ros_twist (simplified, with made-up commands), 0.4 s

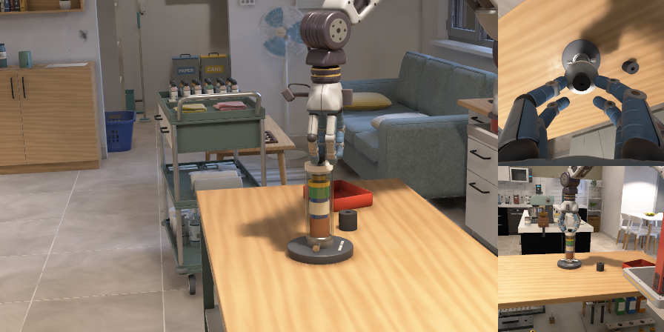R 777 317 215, 0 0 -100, -41 -91 0, 38, tips 19 -27 146, 18 27 147, -18 27 147, -18 -27 146. Camera 1114 1885 572, -11 -97 -23, -99 12 -3

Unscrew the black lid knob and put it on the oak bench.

twist: {linear: {x: -0.001, y: 0.002, z: 0.000}, angular: {x: 0.00, y: 0.00, z: -0.11}}
gripper: {position: 0.039}
thumb: {thumb_x: 0.000, thumb_y: 0.000, thumb_z: 0.000}
index: {index_x: 0.000, index_y: 0.000, index_z: 0.000}
middle: {middle_x: 0.000, middle_y: 0.000, middle_z: 0.000}
ring: {ring_x: 0.000, ring_y: 0.000, ring_z: 0.000}
